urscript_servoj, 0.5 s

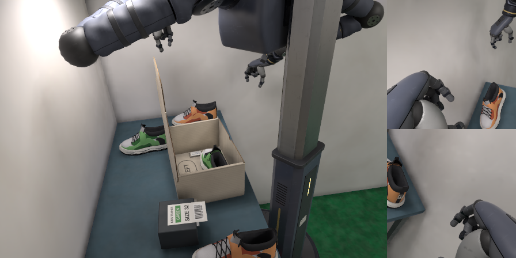R joints -47 46 -15 133 -23 -44 63, 271 -261 192, 14 0 -99, 99 0 14, 37, tips 15 11 124, 15 83 125, 6 44 74, -10 40 66, -21 39 59. L joints 55 57 -57 126 86 -59 -14, 416 107 430, 5 -11 -99, -27 96 -12, 23, tips 15 -20 124, 15 -74 125, 6 -44 74, -10 -40 66, -21 -39 60. Torso joints 930. Base. Camera -476 743 718, 66 -54 -53, -67 -74 -8
servoj([-0.8210, 0.8053, -0.2549, 2.3208, -0.4097, -0.7687, 1.1043]) # right
rq_move(157) # right
set_thumb([0.015, 0.011, 0.124]) # right
set_index([0.015, 0.083, 0.125]) # right
set_middle([0.006, 0.044, 0.074]) # right
set_ring([-0.010, 0.040, 0.066]) # right
set_little([-0.021, 0.039, 0.059]) # right
servoj([0.9548, 0.9978, -0.9909, 2.2045, 1.4928, -1.0378, -0.2434]) # left
rq_move(193) # left
set_thumb([0.015, -0.020, 0.124]) # left
set_index([0.015, -0.074, 0.125]) # left
set_middle([0.006, -0.044, 0.074]) # left
set_ring([-0.010, -0.040, 0.066]) # left
set_little([-0.021, -0.039, 0.060]) # left
set_torso([0.930])
set_base([0.000, 0.000, 0.0000])

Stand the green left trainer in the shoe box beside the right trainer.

servoj([-0.8241, 0.8049, -0.2537, 2.3215, -0.4125, -0.7672, 1.1055]) # right
rq_move(156) # right
servoj([0.9174, 0.9809, -1.0012, 1.8656, 1.7419, -1.1897, -0.9361]) # left
rq_move(189) # left
set_thumb([0.015, -0.019, 0.124]) # left
set_middle([0.006, -0.044, 0.073]) # left
set_ring([-0.010, -0.040, 0.065]) # left
set_base([0.000, 0.000, 0.0001])
